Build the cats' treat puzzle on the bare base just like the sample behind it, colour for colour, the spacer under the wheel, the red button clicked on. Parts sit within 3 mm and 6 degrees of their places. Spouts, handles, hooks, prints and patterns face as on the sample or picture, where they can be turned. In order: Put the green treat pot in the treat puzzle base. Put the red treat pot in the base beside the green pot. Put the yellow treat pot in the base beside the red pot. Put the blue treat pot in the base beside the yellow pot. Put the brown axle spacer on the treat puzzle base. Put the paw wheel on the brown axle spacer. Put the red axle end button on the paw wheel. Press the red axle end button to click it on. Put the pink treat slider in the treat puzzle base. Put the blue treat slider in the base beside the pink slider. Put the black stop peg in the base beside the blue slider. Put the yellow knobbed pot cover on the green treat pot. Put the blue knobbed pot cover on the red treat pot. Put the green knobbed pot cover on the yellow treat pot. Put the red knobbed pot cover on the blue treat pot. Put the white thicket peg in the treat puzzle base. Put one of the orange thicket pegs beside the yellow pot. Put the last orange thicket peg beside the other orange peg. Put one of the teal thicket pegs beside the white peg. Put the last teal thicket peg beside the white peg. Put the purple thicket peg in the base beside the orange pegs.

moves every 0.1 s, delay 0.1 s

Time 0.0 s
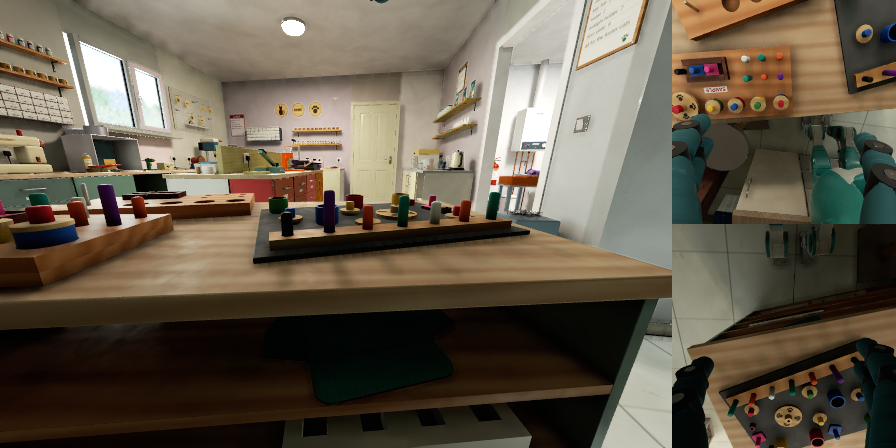C515 R526468293500600500400500508126t500425646i512574647m488574647e598424281 L423444320500600500600500492126t500575645i512426647m488426647e383422267 E504514

hold
R500497500e500502503 L500497500
R500491499e499504508 L500492499e500491498
R500485499501500500500e497502509 L500484499501500500500e501484496
R499479499e496497508 L500477499e502480497
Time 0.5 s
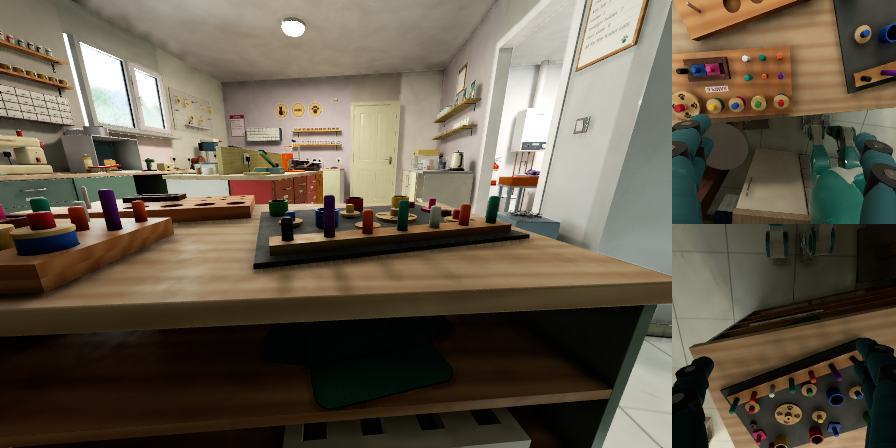C515 R526468293500600501400500508126t500425646i512574647m488574647e597428283 L423444319500600500600500492126t500575645i512426647m488426647e383421266 E504514

R499473499e495492506 L500472498e503478499
R500473499e496487503 L500473498e502478499
R500477500e498485500 L500477499501500500500e501478497
R500479500501500500500e498484498 L499479499e501479497
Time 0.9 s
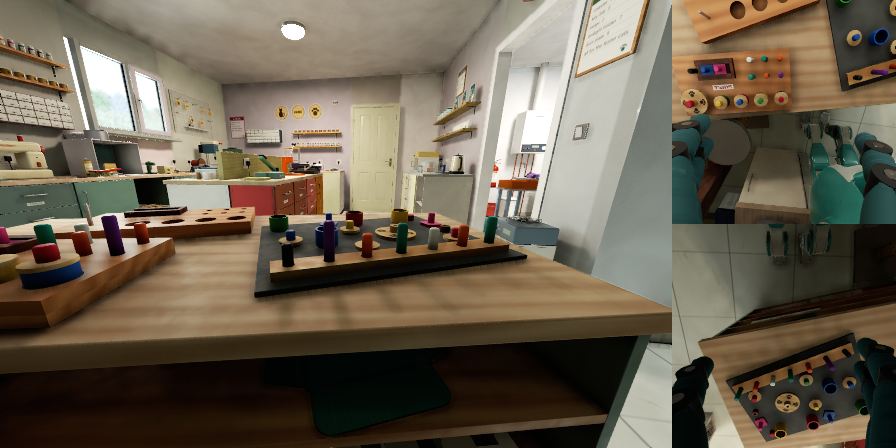C515 R526466291500600501400500508126t500425646i512574647m488574647e595433283 L423442317500600501600500492126t500575645i512426647m488426647e384421264 E504514

R500480499e498485498 L499479499e501480498
R500478499e498483496 L500477499e502478498
R500478500e498481494 L500477499501500500500e502477497
R500480500e498483493 L500479500e502479497
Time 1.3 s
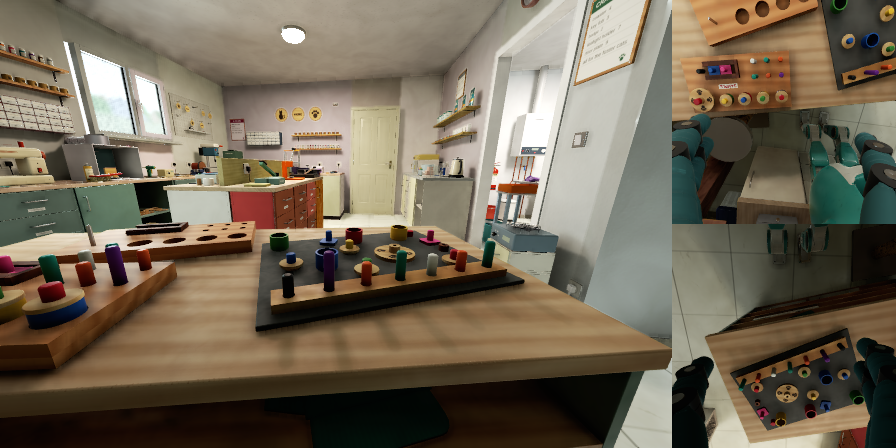C515 R526467289500600502400500508126t500425646i512574647m488574647e594436279 L423443315500600502600500492126t500575645i512426647m488426647e384423261 E504514

R500482500e498484493 L500482500e503480497
R499485500e497487493 L500485501e504482498
R500489501e497492493 L499489503499500500500e504484499
R500493503499500500500e497495492 L500495504498500500500e505484497
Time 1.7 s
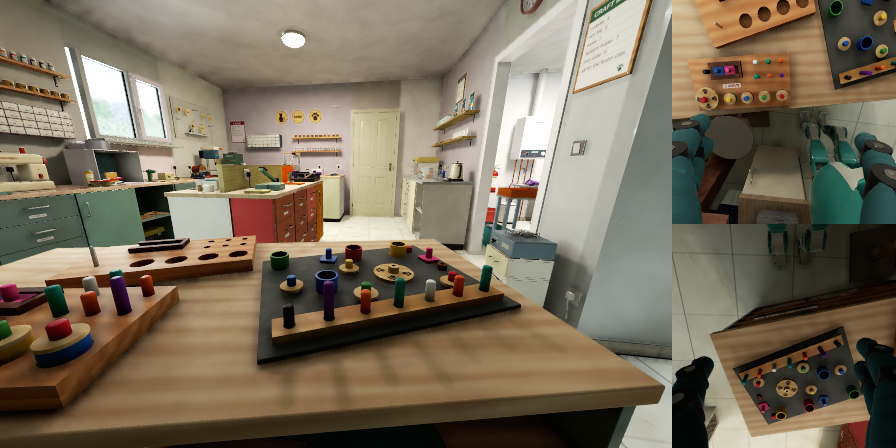C515 R526472288500600502400500508126t500425646i512574647m488574647e593442275 L422447315500600501600500492126t500575645i512426647m488426647e386426259 E504514

R500501503498500500500e498503497 L501503504
R500506502e499507502 L500506503
Re500505503
R500496500 L500495500501500500500
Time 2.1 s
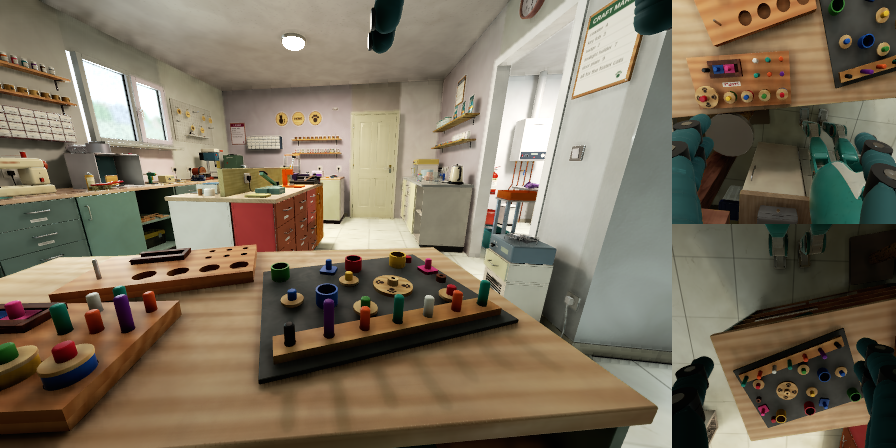C515 R526477289500600500400500508126t500425646i512574647m488574647e592448274 L423453316500600499600500492126t500575645i512426647m488426647e387428259 E504514

L500496498
E497501
E480509
E451521
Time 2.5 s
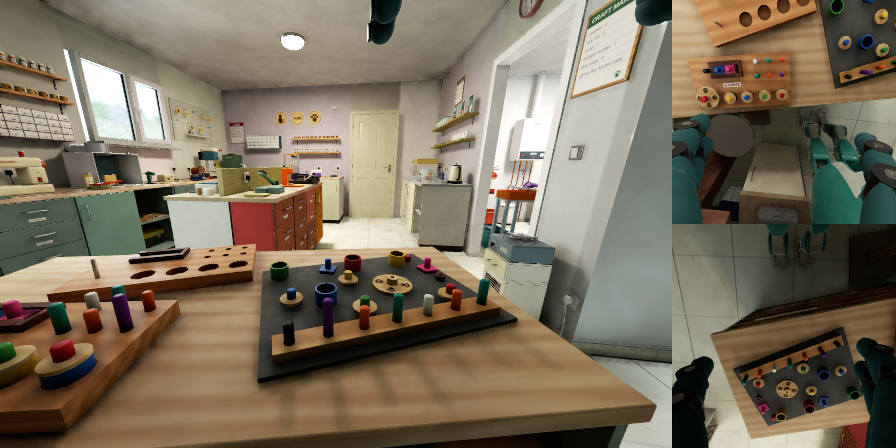C515 R524476290500600500400500506126t500425646i512574647m488574647e591447276 L421452314500600500600500494126t500575645i512426647m488426647e386428256 E503515

L500499500 E417536
E388548
E372556
E372556
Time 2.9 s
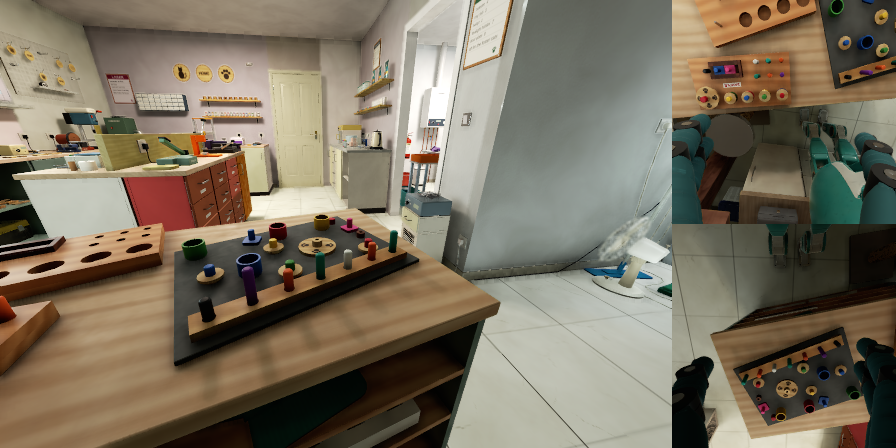C526 R497472295500600500406500465126t500425646i512574647m488574647e563443310 L392448275500600500593500536126t500575645i512426647m488426647e384424208 E479525

E388549
E419535
E454520
hold
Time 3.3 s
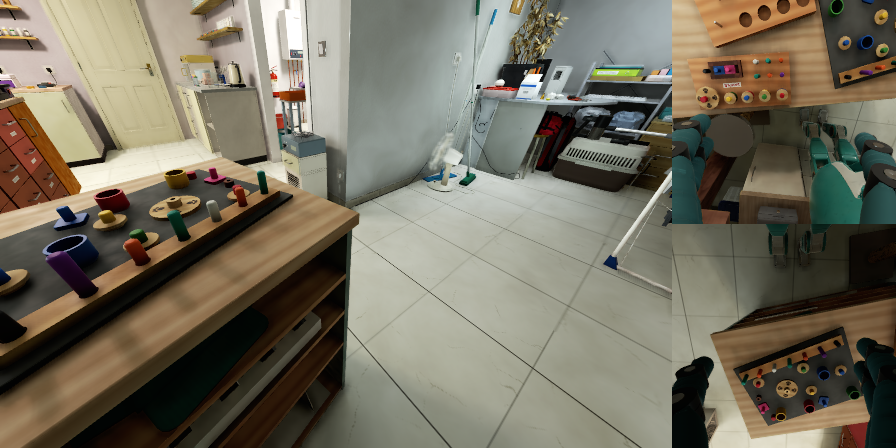C536 R470468289500600500428500431126t500425646i512574647m488574647e525439329 L382444230500600500572500569126t500575645i512426647m488426647e401420165 E456535

hold
hold
hold
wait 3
B500498501
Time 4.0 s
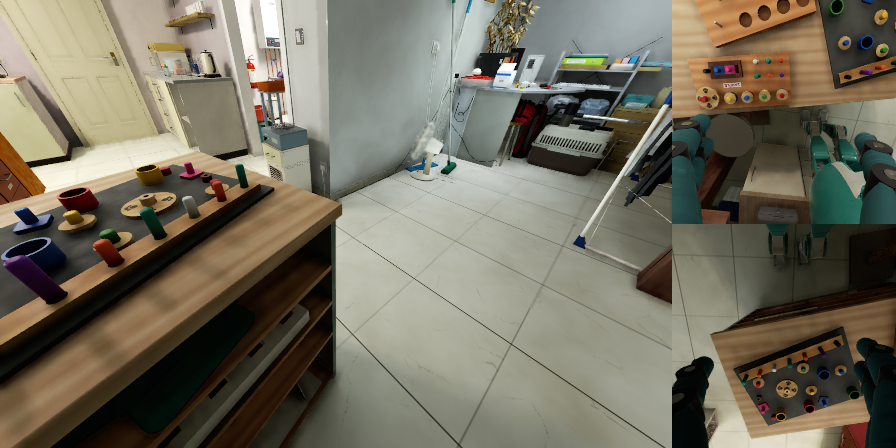C537 R469468289500600500430500429126t500425646i512574647m488574647e523439330 L382444227500600500570500571126t500575645i512426647m488426647e402420163 E454536

B500496502
B499493503
B499491504
B499489506
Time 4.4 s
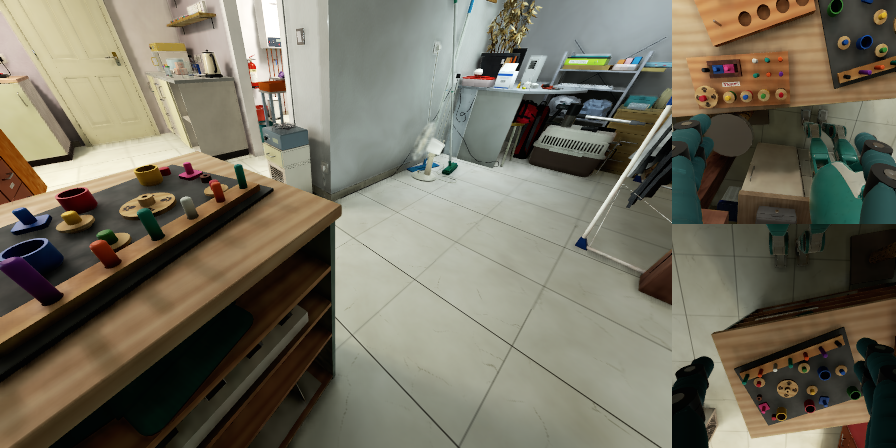C537 R469468289500600500430500429126t500425646i512574647m488574647e523439330 L382444227500600500570500571126t500575645i512426647m488426647e403420163 E454536

B498486507
B498484508
B498482509
B498480510
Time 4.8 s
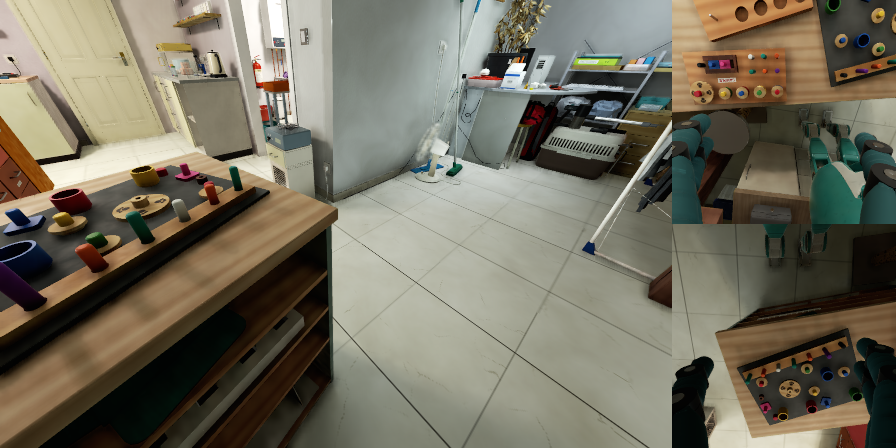C537 R469468289500600500430500429126t500425646i512574647m488574647e523439330 L382443227500600500570500571126t500575645i512426647m488426647e402420163 E454536

B498478511
B497476512
B497473512
B497471513
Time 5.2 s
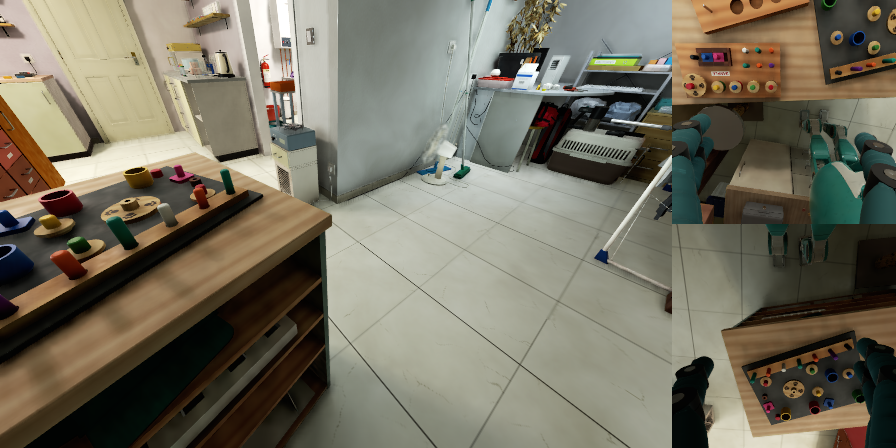C536 R469468289500600500430500429126t500425646i512574647m488574647e523439330 L382444227500600500570500571126t500575645i512426647m488426647e403420163 E454536

B497470515
B497469516
B497468516
B497466516
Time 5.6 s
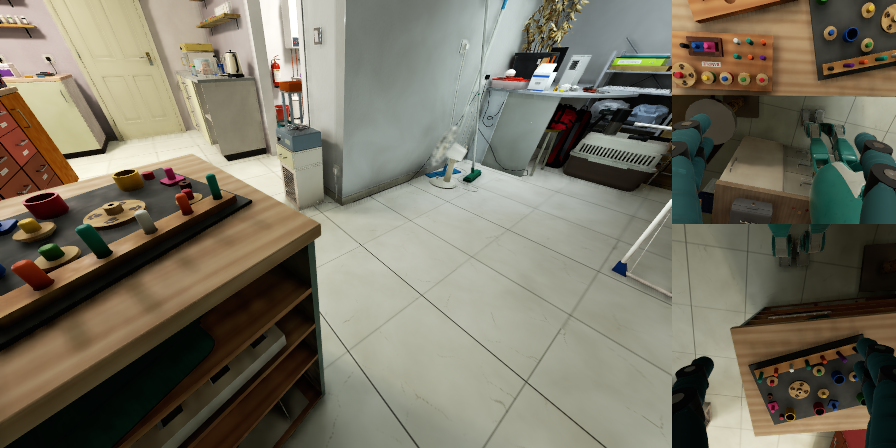C537 R469468289500600500430500429126t500425646i512574647m488574647e523438330 L382444227500600500570500571126t500575645i512426647m488426647e403420163 E454536

B496465517
B496464518
B496462518
B496462518
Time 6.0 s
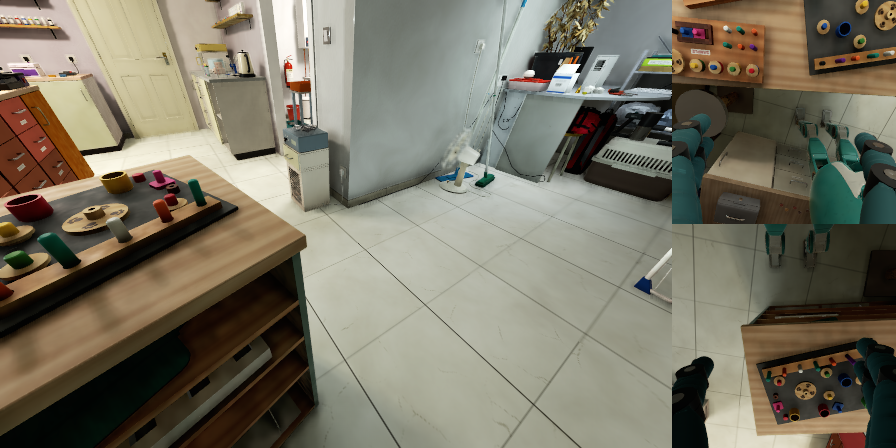C537 R469468289500600500430500429126t500425646i512574647m488574647e523438330 L382443227500600500570500571126t500575645i512426647m488426647e403420163 E454536

B496461519
B497461520
B497461519
B496460519
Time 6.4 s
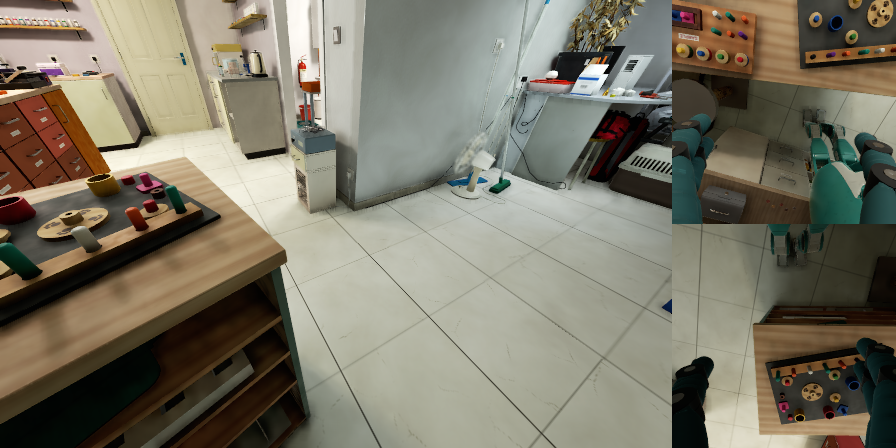C537 R469468289500600500430500429126t500425646i512574647m488574647e523438330 L382443227500600500570500571126t500575645i512426647m488426647e402420163 E454536

B496460520
B496460520
B496460519
B496461519
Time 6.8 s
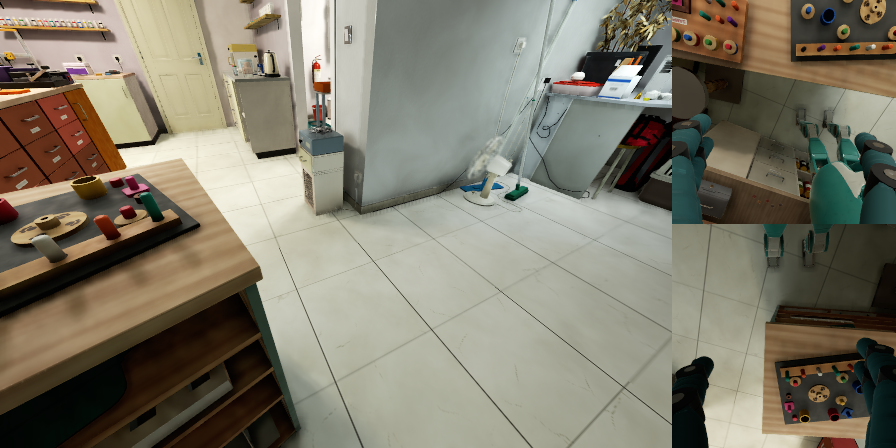C537 R469468289500600500430500429126t500425646i512574647m488574647e523438330 L382443227500600500570500571126t500575645i512426647m488426647e402420163 E454536

B496461519
B496462519
B496462518
B497463518
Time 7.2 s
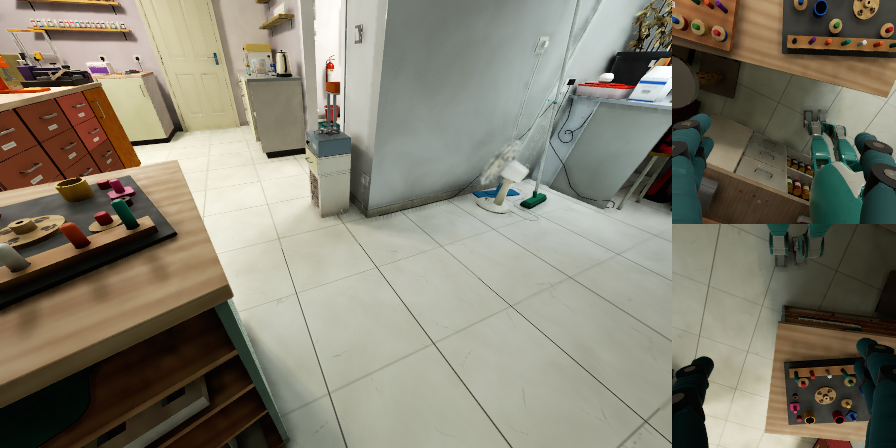C537 R469468289500600500430500429126t500425646i512574647m488574647e523439330 L382443227500600500570500571126t500575645i512426647m488426647e402420163 E454536

B497464517
B496466517
B496467516
B497468516
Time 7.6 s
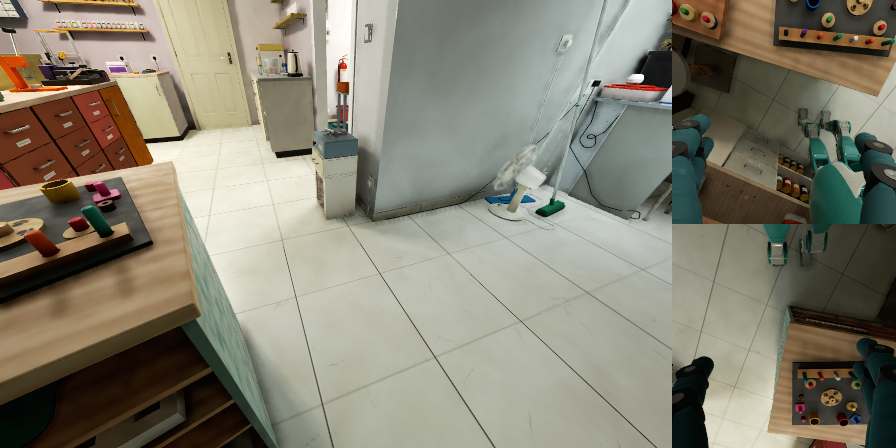C537 R469468289500600500430500429126t500425646i512574647m488574647e523438330 L382443227500600500570500571126t500575645i512426647m488426647e403420163 E454536

B497470515
B497472514
B497474513
B498476512
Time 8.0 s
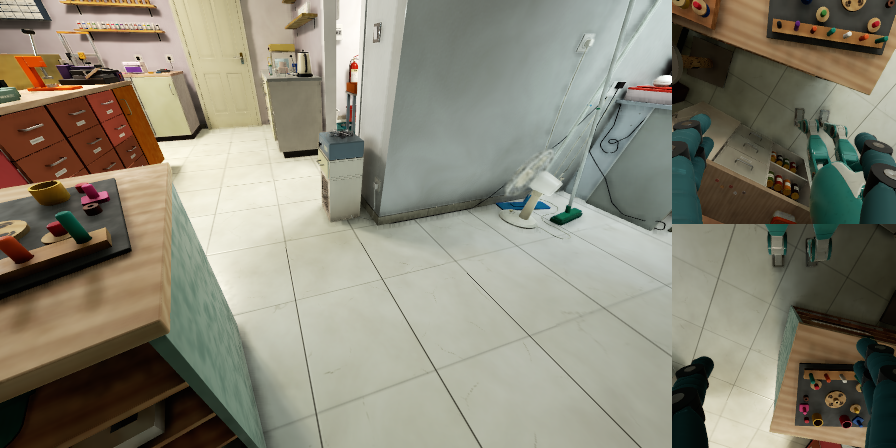C537 R469468289500600500430500429126t500425646i512574647m488574647e522438329 L382443227500600500570500571126t500575645i512426647m488426647e401420162 E454536

B498477511
B498479510
B498481509
B498484508
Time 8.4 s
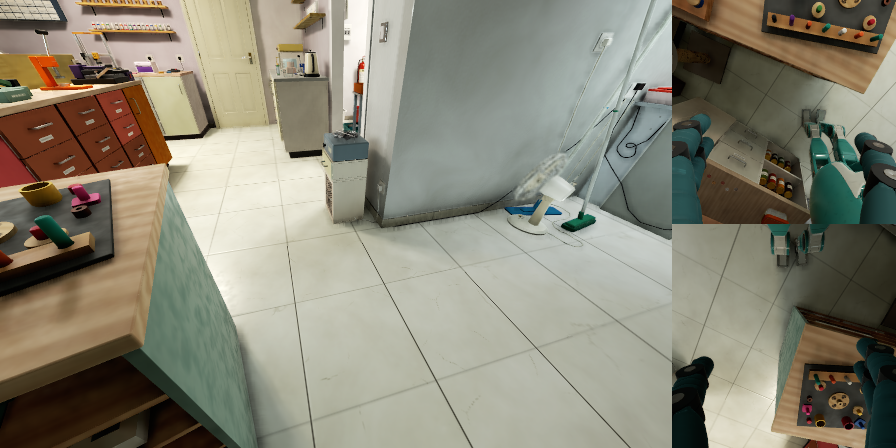C537 R469468289500600500430500429126t500425646i512574647m488574647e522438329 L382443227500600500570500571126t500575645i512426647m488426647e401420162 E454536

B498486507
B499488506
B499490504
B499493503
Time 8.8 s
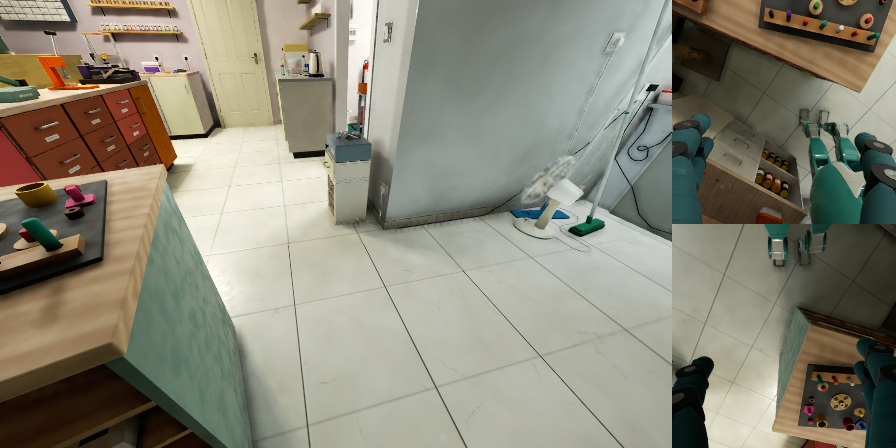C537 R469468289500600500430500429126t500425646i512574647m488574647e523438330 L382443227500600500570500571126t500575645i512426647m488426647e402420163 E454536

B499495502
hold
B500499501
hold
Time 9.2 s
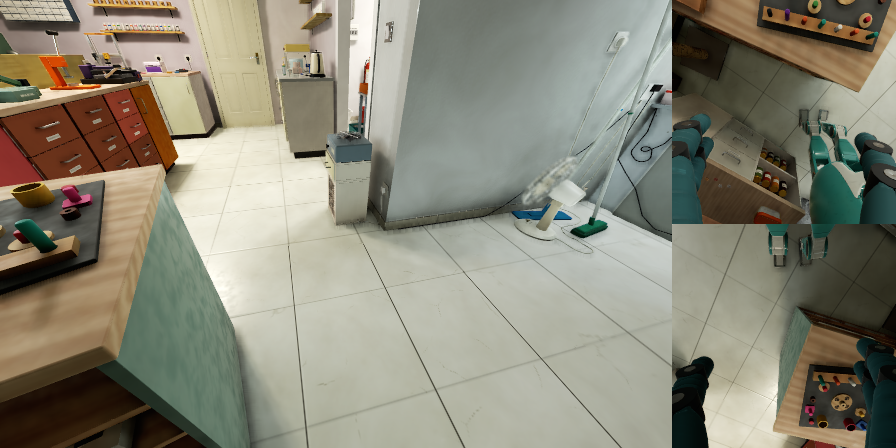C537 R469468289500600500430500429126t500425646i512574647m488574647e523439330 L382443227500600500570500571126t500575645i512426647m488426647e402420163 E454536

B501498502
B501497503
B501496504
B501495504
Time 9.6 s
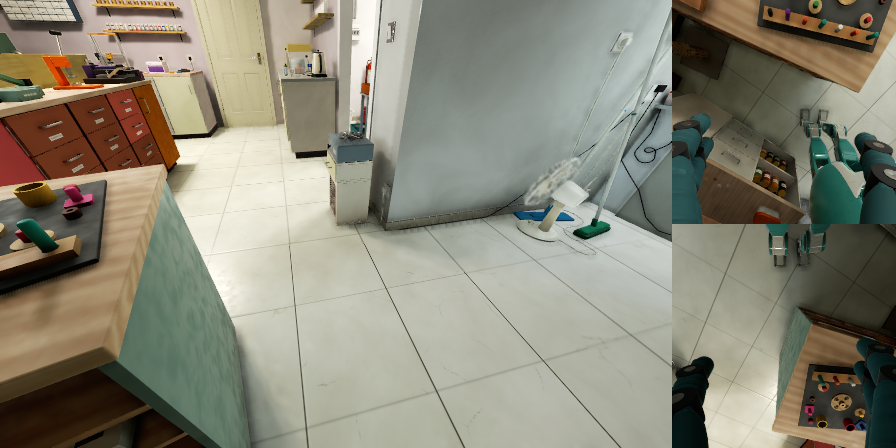C537 R469468289500600500430500429126t500425646i512574647m488574647e523438330 L382443227500600500570500571126t500575645i512426647m488426647e402420163 E454536

B502494505
B502493506
B502492507
B502492508
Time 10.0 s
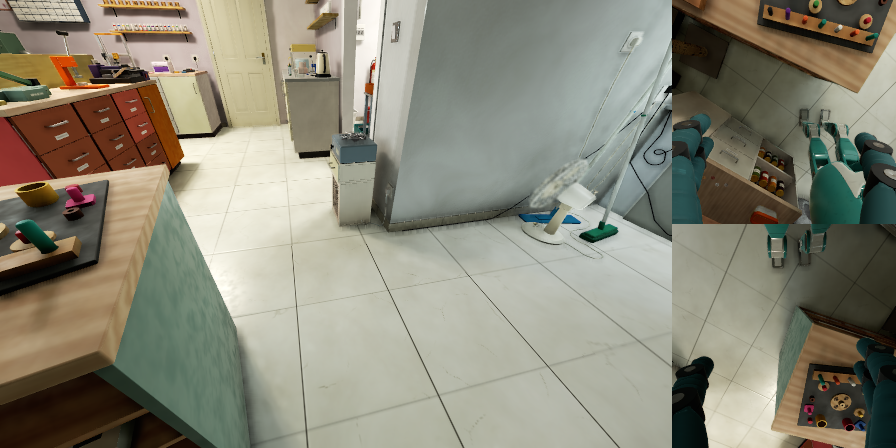C537 R469468289500600500430500429126t500425646i512574647m488574647e523438330 L382443227500600500570500571126t500575645i512426647m488426647e403420163 E454536

B502492508
B503491508
B503490509
B503490509
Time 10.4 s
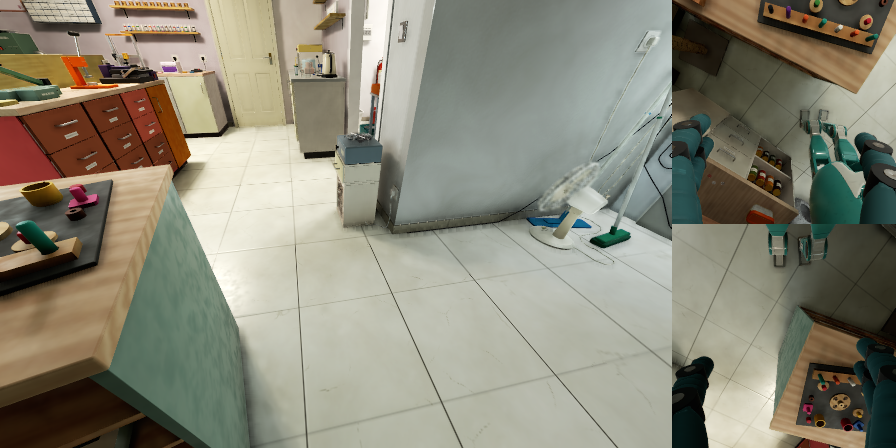C537 R469468289500600500430500429126t500425646i512574647m488574647e523438330 L382443227500600500570500571126t500575645i512426647m488426647e403420163 E454536

B503490509
B503490509
B503490510
B502490510
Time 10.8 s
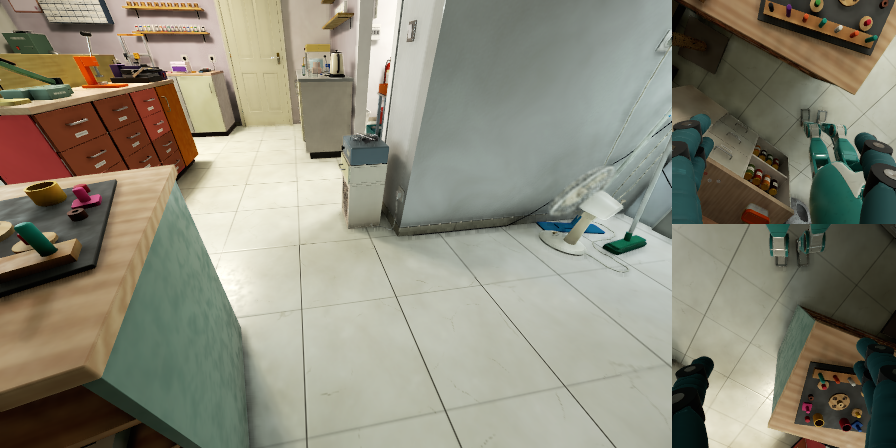C537 R469468289500600500430500429126t500425646i512574647m488574647e523438330 L382443227500600500570500571126t500575645i512426647m488426647e403420163 E454536

B502490509
B503490508
B503491508
B502491508
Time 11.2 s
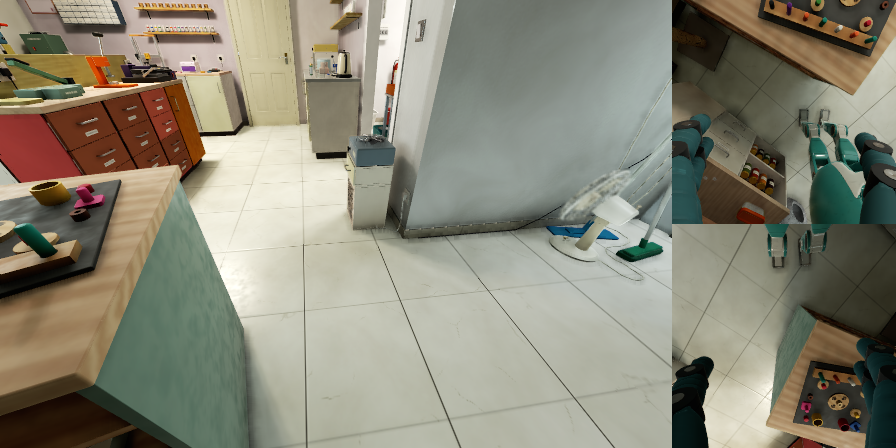C537 R469467289500600500430500429126t500425646i512574647m488574647e523439330 L382443227500600500570500571126t500575645i512426647m488426647e402420163 E454536

B502492508
B502493507
B502493506
B502494506
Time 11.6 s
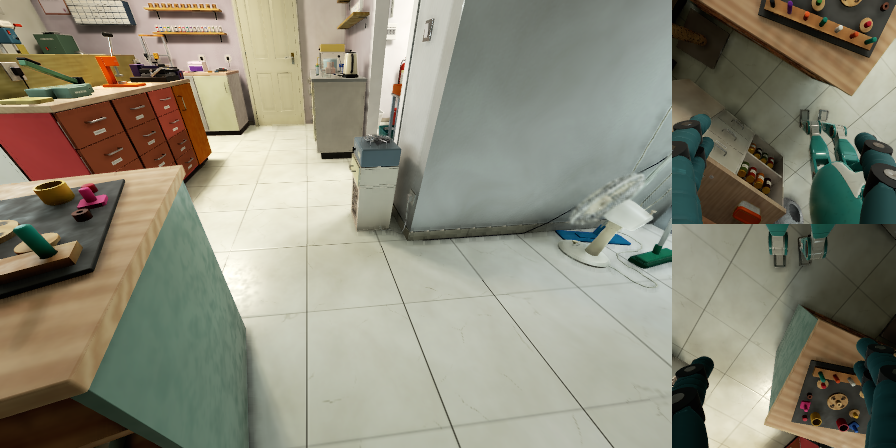C537 R469467289500600500430500429126t500425646i512574647m488574647e523438330 L382443227500600500570500571126t500575645i512426647m488426647e402420163 E454536

B502495505
B501496504
B501496503
hold
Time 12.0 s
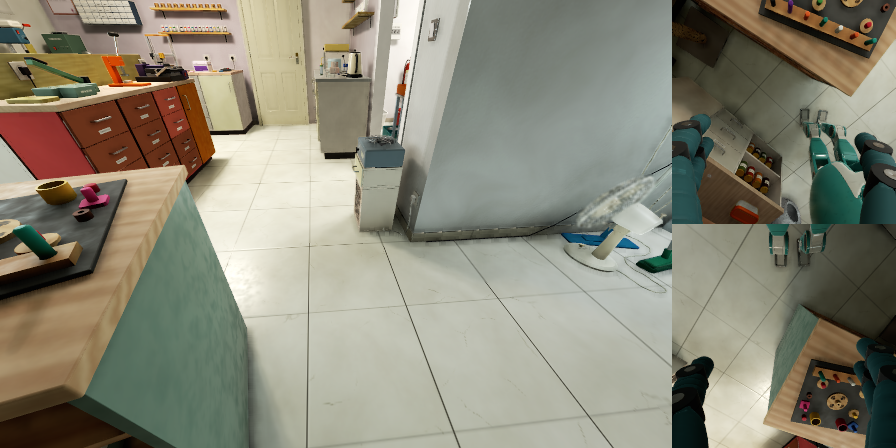C537 R469468289500600500430500429126t500425646i512574647m488574647e523439330 L382443227500600500570500571126t500575645i512426647m488426647e403420163 E454536

B500499501
hold
hold
hold
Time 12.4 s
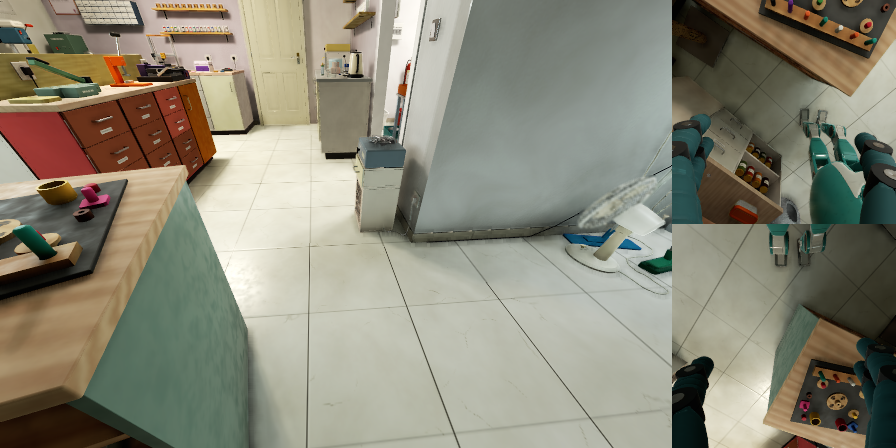C537 R469468289500600500430500429126t500425646i512574647m488574647e523439330 L382443227500600500570500571126t500575645i512426647m488426647e403420163 E454536

hold
hold
hold
hold
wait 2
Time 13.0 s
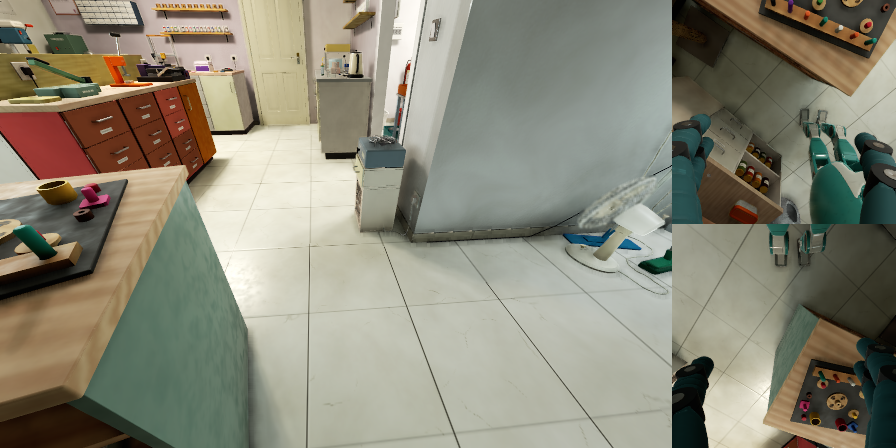C537 R469468289500600500430500429126t500425646i512574647m488574647e523438330 L382443227500600500570500571126t500575645i512426647m488426647e402420163 E454536

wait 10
E500499
E506486
E518458
E533425
E544400
E548390
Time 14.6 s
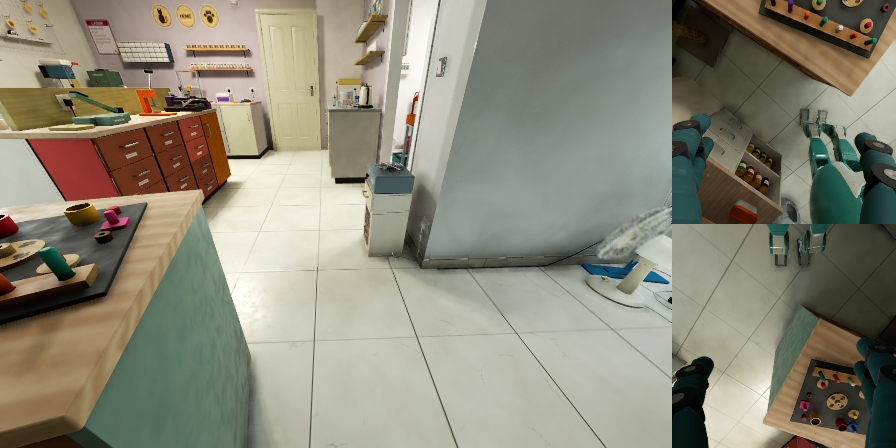C525 R474472290500600500424500435126t500425646i512574647m488574647e532443326 L382448236500600500576500565126t500575645i512426647m488426647e397424170 E459525

E544401
E531430
hold
hold
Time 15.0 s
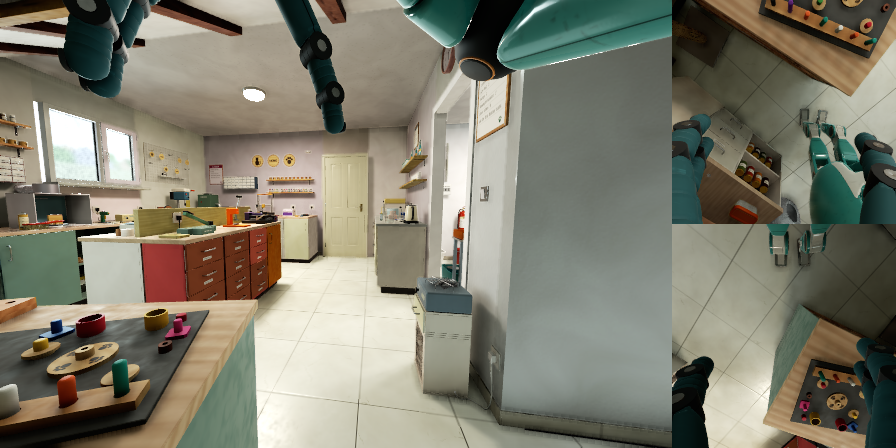C502 R485481294500600500414500449126t500425646i512574647m488574647e548452319 L386457256500600500586500551126t500575645i512426647m488426647e389433189 E469502

hold
hold
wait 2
L500501500
L500507500
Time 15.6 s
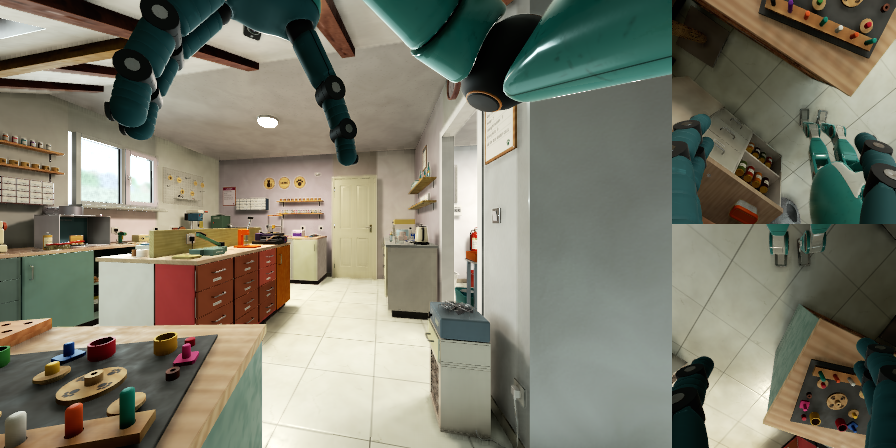C501 R486482294500600500413500451126t500425646i512574647m488574647e550453319 L386458258500600500587500550126t500575645i512426647m488426647e388434191 E470500

L500516500e500500492
L500529500e497503490
L501539499
L500546498
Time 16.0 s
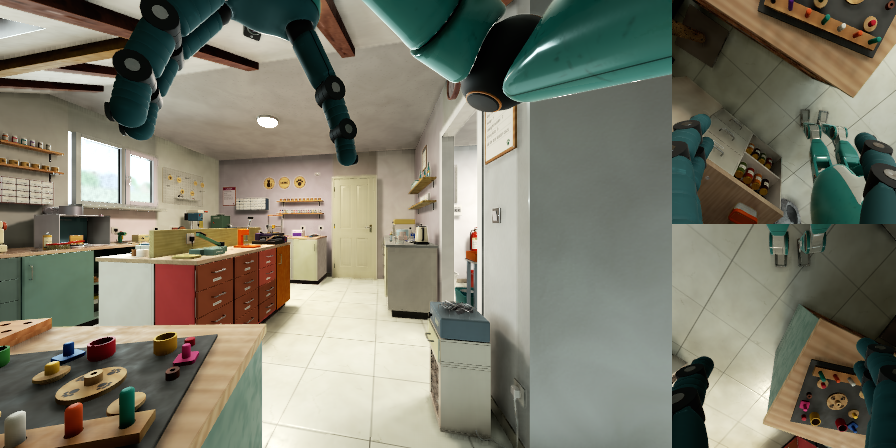C501 R486482294500600500413500451126t500425646i512574647m488574647e550453319 L386467258500600500587500550126t500575645i512426647m488426647e387436186 E470500

L500549499
L500549500
L501548501
L500547500
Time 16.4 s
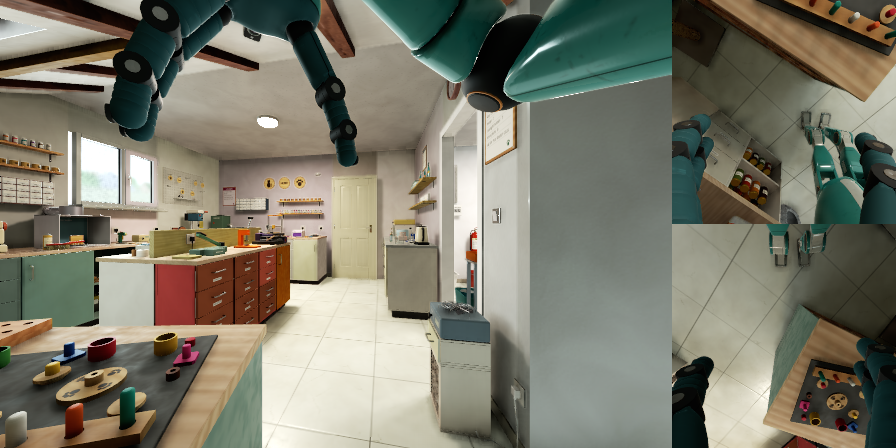C501 R486482294500600500413500451126t500425646i512574647m488574647e550453319 L386489258500600500587500550126t500575645i512426647m488426647e383443183 E470500

L500543499
L500533499
L501520500
L500509501
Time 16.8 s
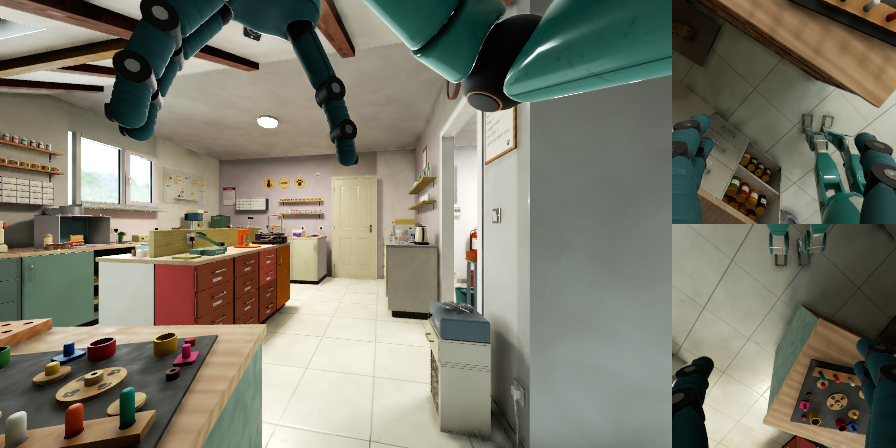C501 R486482294500600500413500451126t500425646i512574647m488574647e550453319 L386505258500600500587500550126t500575645i512426647m488426647e382448182 E470500

L500503500
hold
hold
hold
